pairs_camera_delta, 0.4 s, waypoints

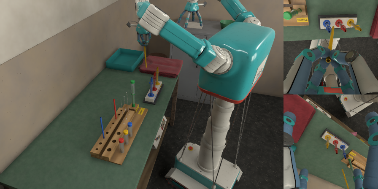R 305 -455 1342, 1 81 59, -47 53 -71, 126, tips 0 -73 123, 72 0 123, 0 72 123, -72 0 123. L 16 -295 1225, 6 73 68, -44 -59 67, 1, tips 0 5 122, 9 0 123, 0 -9 123, -5 0 122. Base. Camera 903, -1 -81 -59

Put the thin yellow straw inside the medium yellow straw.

R: position x=+0 y=+0 z=+0 | L: position x=+55 y=-33 z=+73 rotation rx=+3.0 ry=+0.5 rz=-0.7 grip=-1 thumb thumb_x=+1 thumb_y=-7 thumb_z=-5 index index_x=-22 index_y=-3 index_z=-16 middle middle_x=+4 middle_y=+23 middle_z=-16 ring ring_x=+11 ring_y=-3 ring_z=-7 | base forward=+0 left=+0 turn_left=+0.0
